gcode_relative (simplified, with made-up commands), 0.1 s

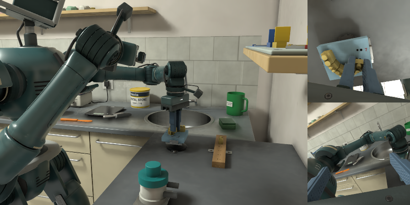R 387 -60 365, -32 95 -7, 93 29 -23, 110. L 455 212 88, 0 0 -100, -32 -95 0, 15. Base. Camera 722 -662 384, -36 91 -22, 93 37 -1

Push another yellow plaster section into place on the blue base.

T2 G91 G1 X0.0 Y-0.1 Z-2.6 A0.0 B0.0 C0.0 S0.0
